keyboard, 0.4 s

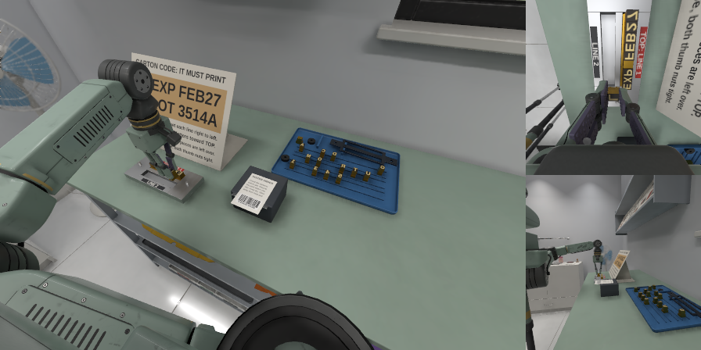R -265 415 420, 0 100 0, 44 0 90, 17. Base. Head 21 46. Camera 1319, 0 73 69, 100 0 0

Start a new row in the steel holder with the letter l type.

> a9 f1 s3 x6
